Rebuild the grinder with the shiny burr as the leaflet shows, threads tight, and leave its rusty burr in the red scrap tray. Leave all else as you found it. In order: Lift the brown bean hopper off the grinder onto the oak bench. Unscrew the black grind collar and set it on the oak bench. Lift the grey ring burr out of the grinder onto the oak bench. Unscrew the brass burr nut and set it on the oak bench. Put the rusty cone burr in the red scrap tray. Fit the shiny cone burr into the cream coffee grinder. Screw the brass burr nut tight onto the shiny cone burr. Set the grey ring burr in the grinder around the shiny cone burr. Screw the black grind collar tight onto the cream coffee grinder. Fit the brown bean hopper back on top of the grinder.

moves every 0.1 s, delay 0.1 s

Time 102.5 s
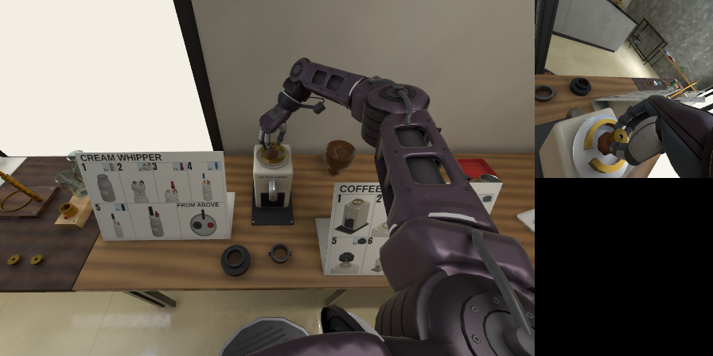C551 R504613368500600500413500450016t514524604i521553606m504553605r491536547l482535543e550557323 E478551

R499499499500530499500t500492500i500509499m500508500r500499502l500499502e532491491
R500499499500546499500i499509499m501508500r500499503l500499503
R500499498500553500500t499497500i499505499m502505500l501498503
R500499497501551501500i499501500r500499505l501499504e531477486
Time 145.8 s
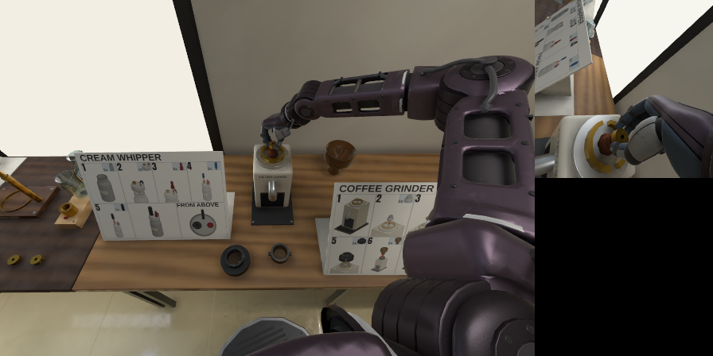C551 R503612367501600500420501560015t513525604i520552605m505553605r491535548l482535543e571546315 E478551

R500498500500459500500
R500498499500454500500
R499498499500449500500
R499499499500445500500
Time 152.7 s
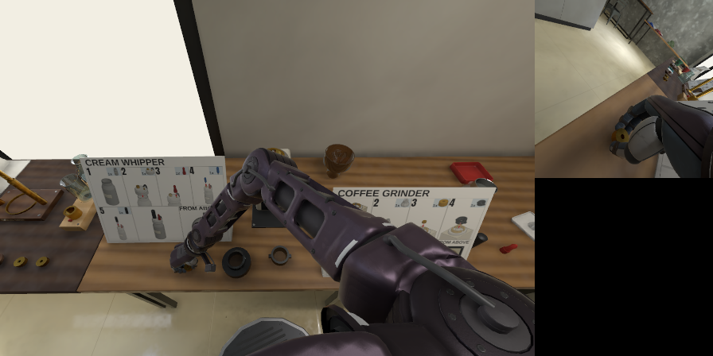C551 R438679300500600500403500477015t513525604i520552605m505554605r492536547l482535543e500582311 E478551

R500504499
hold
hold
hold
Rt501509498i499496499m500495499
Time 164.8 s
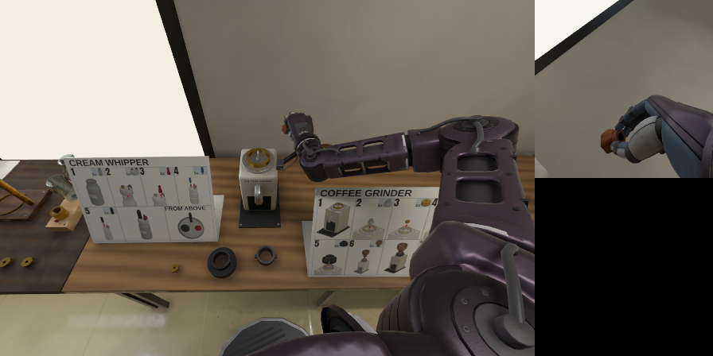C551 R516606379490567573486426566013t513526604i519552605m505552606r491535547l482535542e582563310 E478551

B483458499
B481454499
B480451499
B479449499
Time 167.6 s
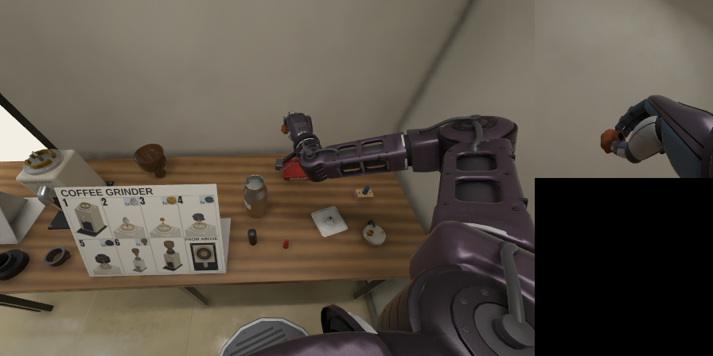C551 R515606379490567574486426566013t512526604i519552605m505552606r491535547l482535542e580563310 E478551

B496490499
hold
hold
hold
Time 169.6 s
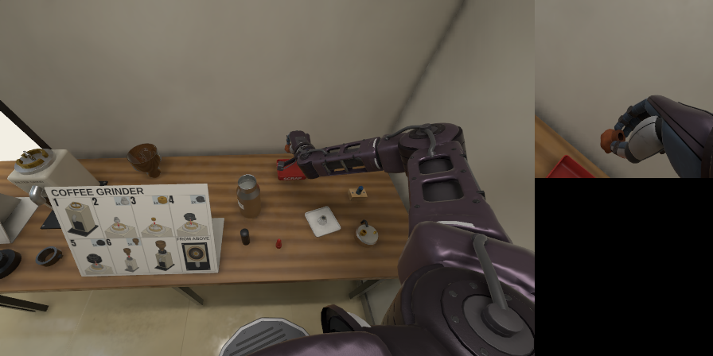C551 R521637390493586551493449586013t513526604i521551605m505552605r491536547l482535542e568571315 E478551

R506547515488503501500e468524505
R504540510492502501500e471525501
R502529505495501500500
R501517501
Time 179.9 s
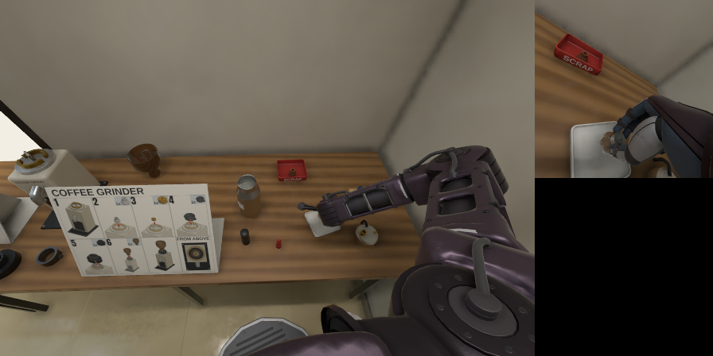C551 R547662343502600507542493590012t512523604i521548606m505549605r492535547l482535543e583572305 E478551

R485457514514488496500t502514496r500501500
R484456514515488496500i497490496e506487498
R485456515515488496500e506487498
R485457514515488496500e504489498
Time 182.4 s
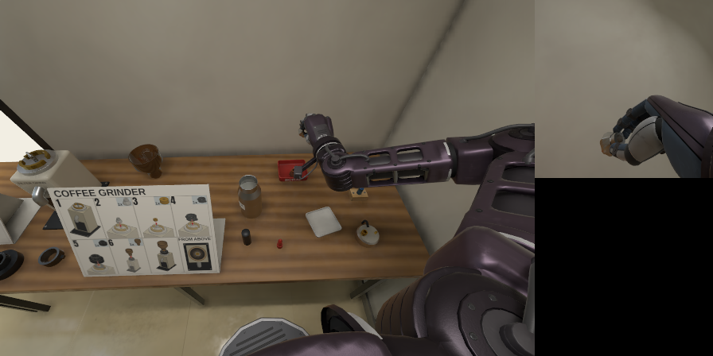C551 R525599368494567574482426565012t512524604i521547606m505549605r491536547l482535542e591559300 E478551

B511526500
Ri497489495 B513531500
R498500499 B514536501
B516541501
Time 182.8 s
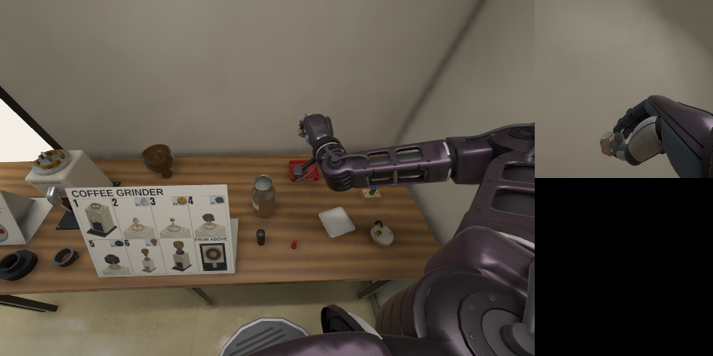C551 R525599368494567574482426565012t512523604i520547605m505549605r491536547l482535542e590559300 E478551

B519546500
B521550500
B522553501
B524557501
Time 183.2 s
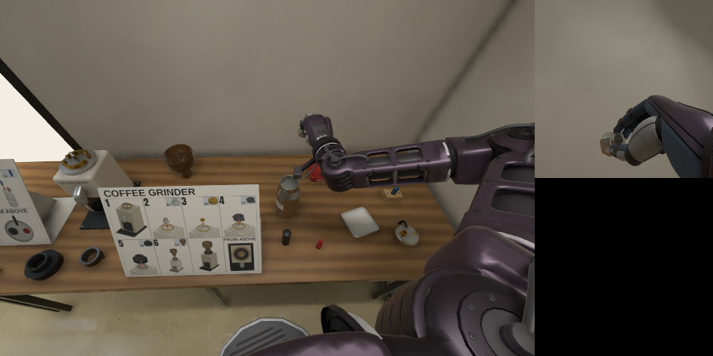C551 R525600368495567574482426565012t512523604i520547605m505549605r491536547l482535542e593559300 E478551

B525560501
B526563500
B526564500
B527566501
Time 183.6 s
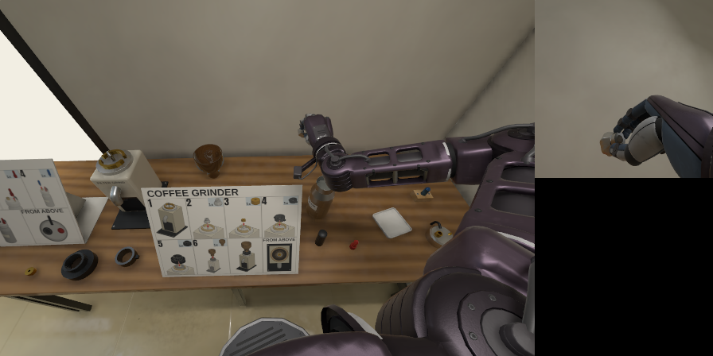C551 R526600368495567574482426565012t512523604i520547605m505549605r491536547l482535542e591559300 E478551

B528567501
B528568501
B528569501
B527567501
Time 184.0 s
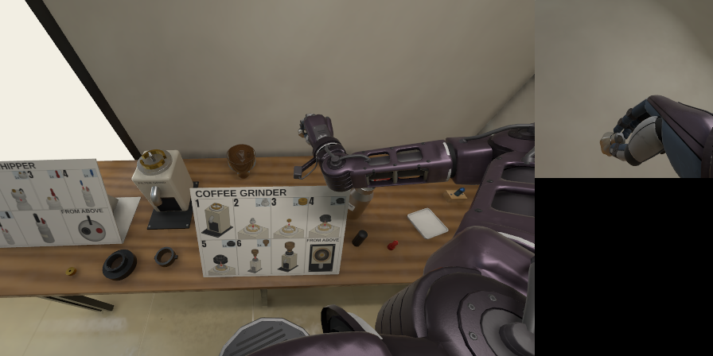C551 R526600368495567574482426565012t512523604i520547605m505549605r491536547l482535542e595559300 E478551

B528566500
B527565500
B526564501
B525561501
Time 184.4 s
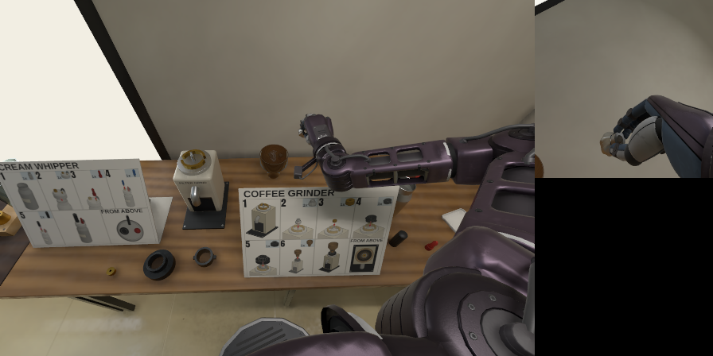C551 R526600368495567574482426565012t512523604i520547605m505549605r491536547l482535542e591559300 E478551

B524558500
B522554500
B521550501
B519546501
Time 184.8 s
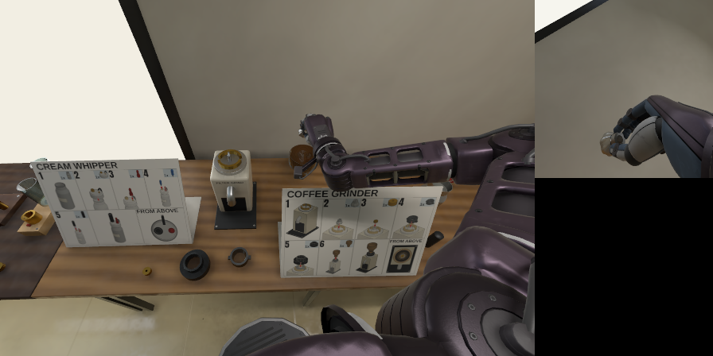C551 R526600368495567574482426565012t512523604i520547605m505549605r491536547l482535542e591559300 E478551

R500499499 B517542500
B515537500
B514532500
B512527501
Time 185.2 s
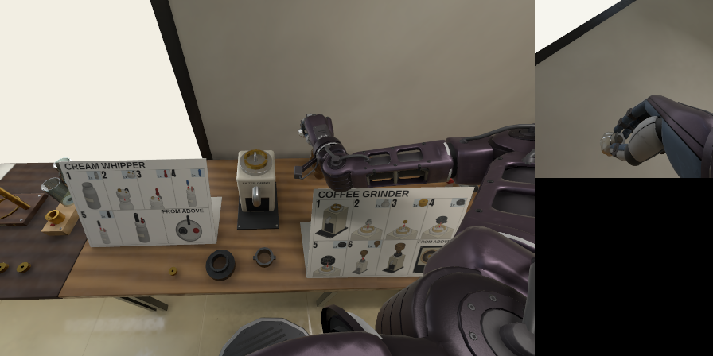C551 R526600368495567574482426565012t512523604i520547605m505549605r491536547l482535542e591559300 E478551

B509521501
B506516500
B504511499
hold
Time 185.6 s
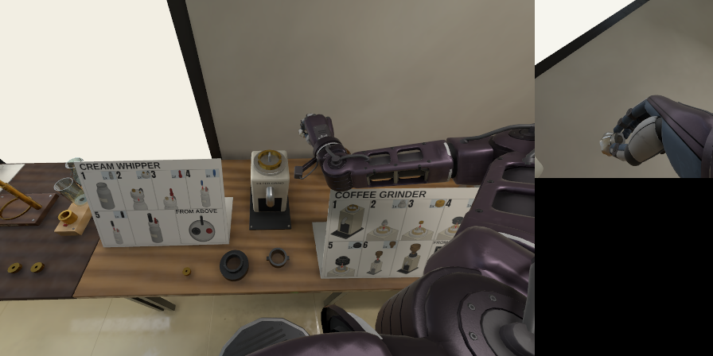C551 R526600368495567574482426565012t512523604i520547605m505549605r491536547l482535542e592559300 E478551

hold
hold
hold
hold
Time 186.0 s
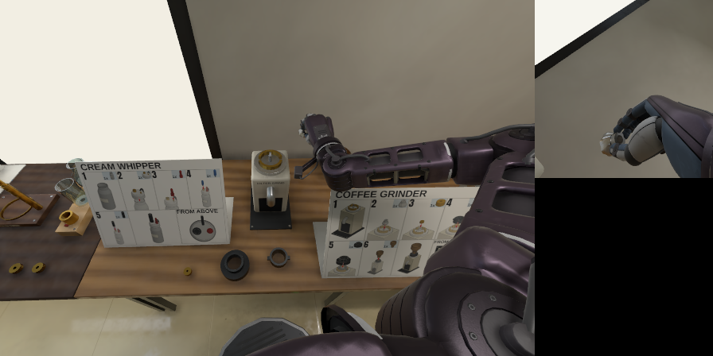C551 R526600368495567574482426565012t512523604i520547605m505549605r491536547l482535542e591559300 E478551

R496499499499499499500
R495500499497497498500
R493501499493494497500
R489501499490491495500
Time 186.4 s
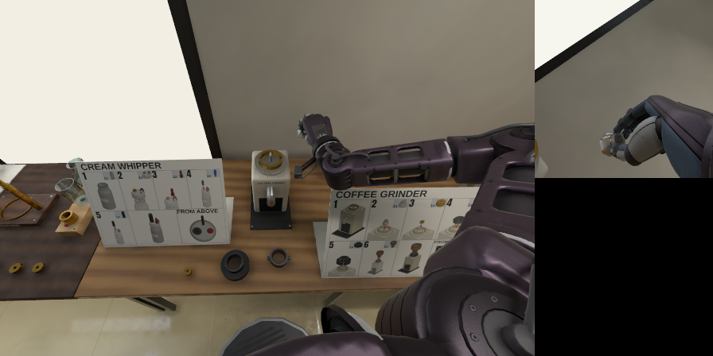C551 R524600368493570571478430567012t512523604i520547605m505549605r491536547l482535542e591558300 E478551

R486501499488489494500
R484502499486488494500
R484502500485488494500
R484502500485488493500
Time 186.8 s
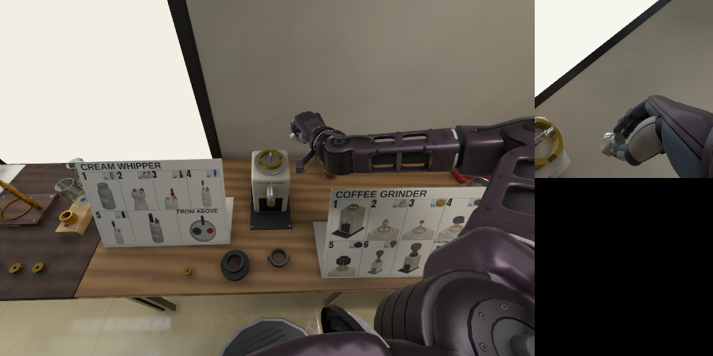C551 R519602367490581558463443574012t512523604i520547605m505549605r491536547l482535542e591556300 E478551

R483502499486488493500
R483503499486487493500
R483503500486487493500
R483503500486488493500
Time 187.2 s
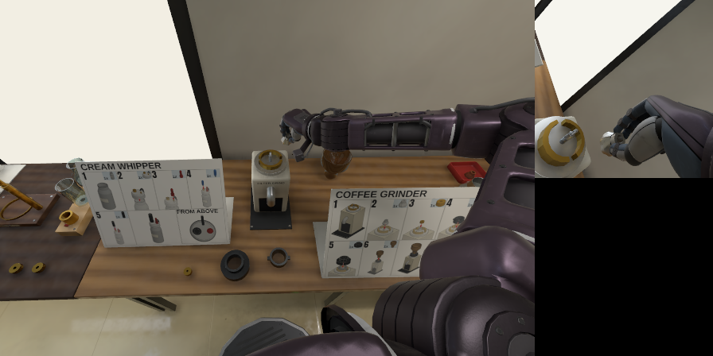C551 R513603367490592538446463575012t512523604i520547605m505549605r491536547l482535542e588551303 E478551

R483502500485488493500e482484514
R483502499485488493500e481488514
R483503499485488494500e479491514
R484504499486488494500e477494515
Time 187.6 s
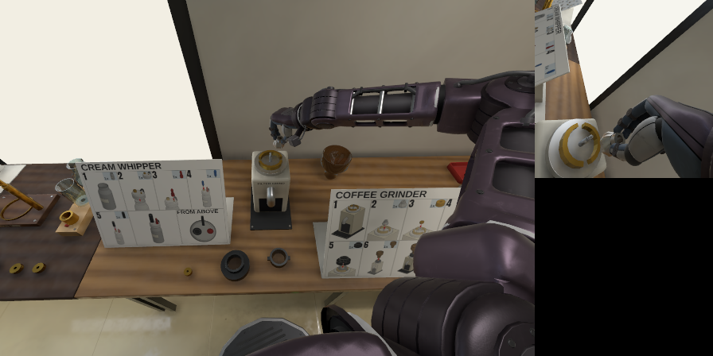C551 R506605367495599515429486569012t512523604i520547605m505549605r491536547l482535542e579544310 E478551

R486506499488490495500e480500513
R488509498491491496500
R492510498494494497500
R496507499
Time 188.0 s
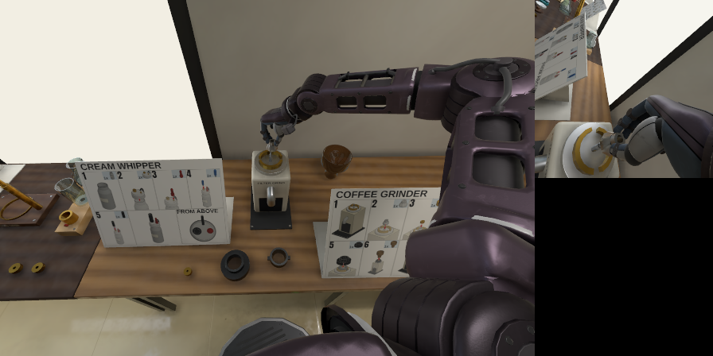C551 R502608366500600501421499561012t512523604i520547605m505549605r491536547l482535542e572544315 E478551

R498504498
hold
hold
hold
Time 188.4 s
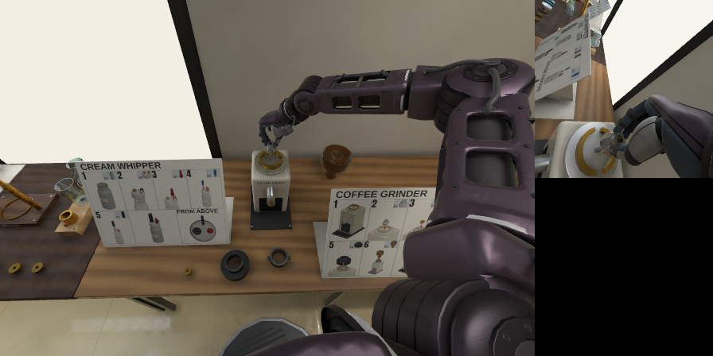C551 R501609366500600501421500561012t512523604i520547605m505549605r491536547l482535542e571544315 E478551

hold
R500500499
R500502499
R500505500
R500507500
R500510499
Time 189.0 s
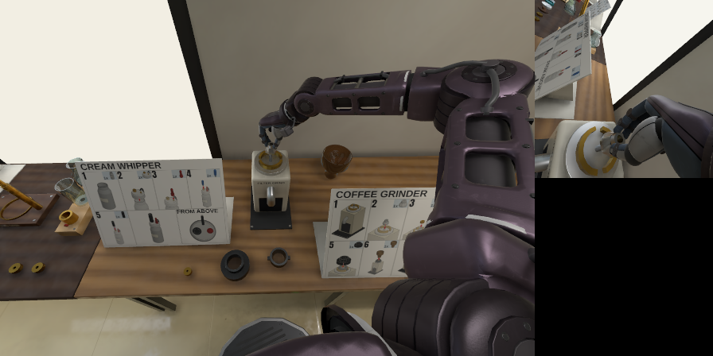C551 R501611366500600500421500561012t512523604i520547605m505549605r491536547l482535542e571545315 E478551

R500513498
R500516498
R501517498
R501516498
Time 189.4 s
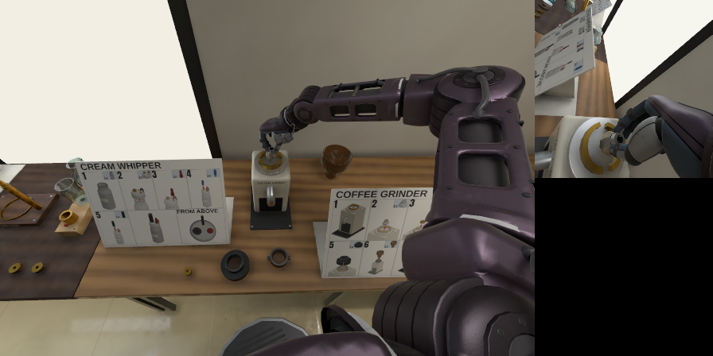C551 R502616366500600501421500561012t512523604i520547605m505549605r491536547l482535542e570547316 E478551

R501513498
R501508498
R501504498
hold
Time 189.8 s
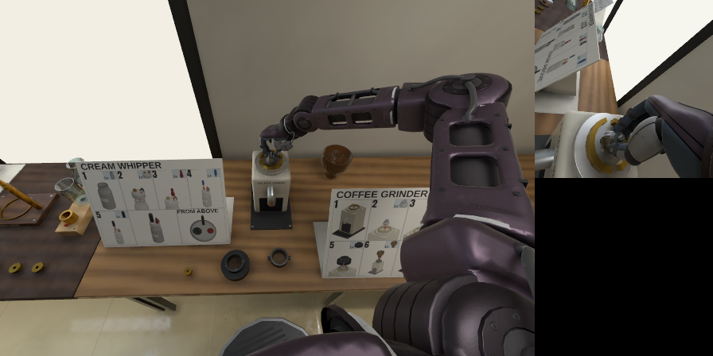C551 R502621366500600501421499561012t513524604i520548606m505549605r491536547l482535542e570550316 E478551

hold
Rt500507498i499494498m500498499
Rt500499500i500499500m500499500
Rt500498500i500502500m500502500
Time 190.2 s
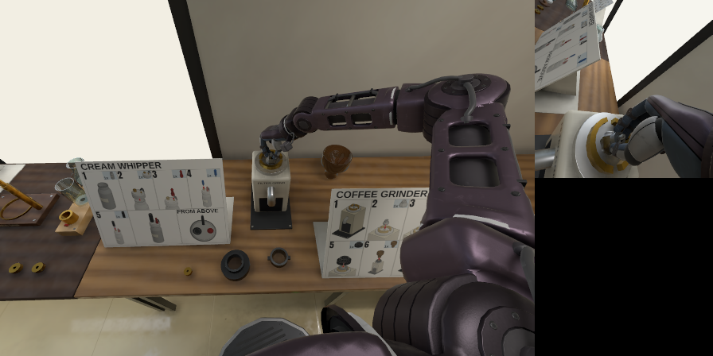C551 R502621366500600501421499561013t512524604i520549606m505549605r491536547l482535542e570550316 E478551

Rt500496500i499504500m500504500
Rt500490500i500513499m500513500r500500501l500500501
Rt500492500i500516499m500515500r500498505l500498504
Rt500496500i500512499m500510500r500499503l500499503
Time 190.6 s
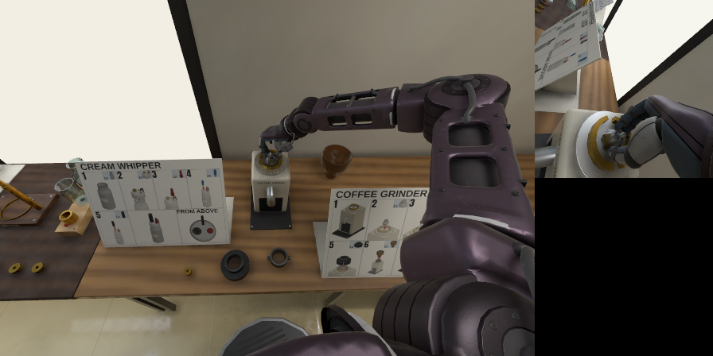C551 R502622366500600501421500561028t512517604i520557606m505558605r492536548l481535543e570550316 E478551

Ri500504500m500503500r500498505l501498505
Ri500499500r500499504
Rr500499504l501499503
hold
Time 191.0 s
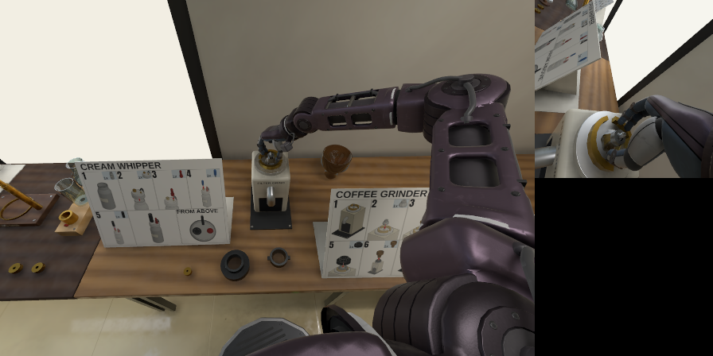C551 R502621366500600501421500561037t512515604i520565605m505564605r492534554l482533548e570550316 E478551

Rl500500501
R499497499
R499494499
R499489498
R499483498
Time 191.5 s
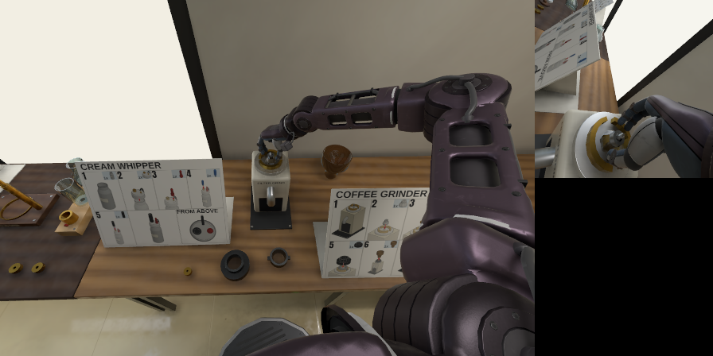C551 R502620366500600501421500561037t512515604i520564605m505564605r492534555l482533550e570550316 E478551

R496481494
R491484489499499500500e500489499
R483494480499498500500
R474505472500497499500
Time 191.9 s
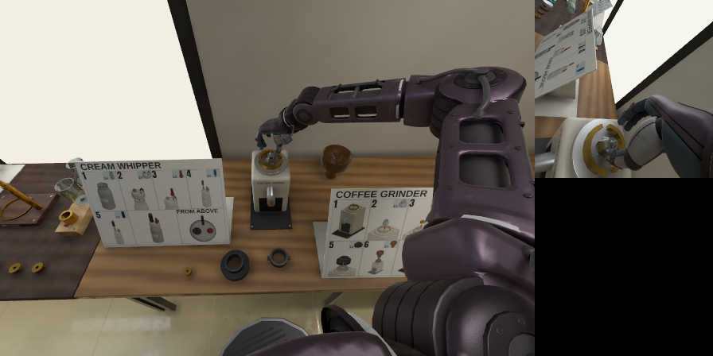C551 R500614364500600500420500560037t512515604i520564605m505564605r492534555l482533550e570546316 E478551

R468514465500496500500
R465518462500496500500
R464520460500496500500
R464521460500496500500
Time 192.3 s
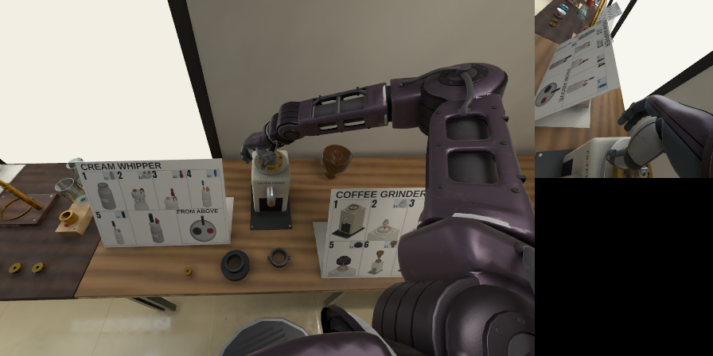C551 R487620350501600500417500556037t512515604i520564605m505564605r492534555l482533550e564549319 E478551

R464521460500497500500
R464521459500497500500e473521509
R464521459500496500500e471521508
R464520460500496501500e468523506
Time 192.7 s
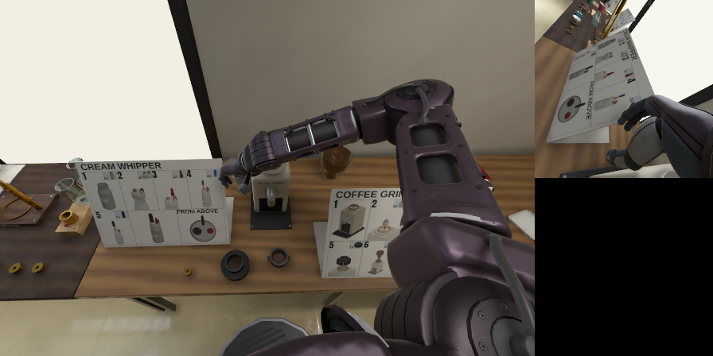C551 R475627337501600500415500553037t512515604i520564605m505564605r492534555l482533550e556555322 E478551

R464520460500496501500
R464521460500496500500
R465523461500496500500
R467525463500496500500
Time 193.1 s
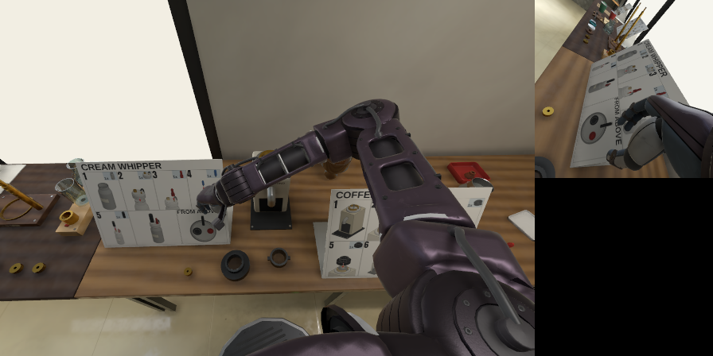C551 R461636321500600500412500548037t512515604i520564605m505564605r492534555l482533550e542566324 E478551

R470530466500496500500e464529493
R472535469500496500500e466530490
R474540471500496500500e469533486
R476542473500497501500e472534482
